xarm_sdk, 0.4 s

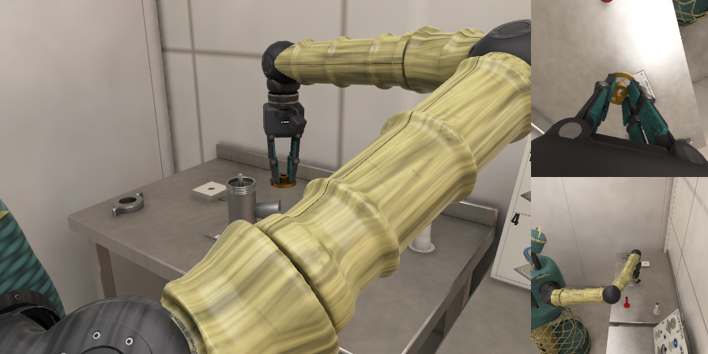R 776 -258 187, -1 2 -100, -23 97 2, 22. Base. Camera -162 -363 545, 92 14 -36, 14 -99 -3
arm.set_servo_cartesian([775.9, -258.2, 187.5, 179.0, -0.2, -166.7])
arm.set_gripper_position(164)
base.move(0.0, 0.0, 0.0)

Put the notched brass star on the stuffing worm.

arm.set_servo_cartesian([815.0, -177.9, 215.3, 178.9, 0.4, -155.6])
arm.set_gripper_position(91)
